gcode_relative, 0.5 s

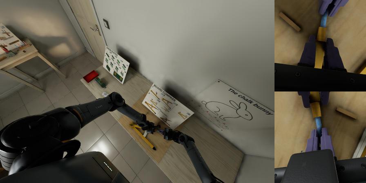R 397 -114 33, -3 45 -89, 87 44 20, 8. L 365 -46 35, 21 -40 -89, -89 -45 0, 21. Base. Camera 210 39 1010, 36 28 -89, 61 -79 0

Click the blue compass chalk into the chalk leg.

T1 G91 G1 X0.4 Y0.0 Z-0.4 A0.0 B0.0 C0.0 S24.3
T2 G91 G1 X-0.2 Y0.2 Z0.3 A0.0 B-0.2 C0.1 S38.3
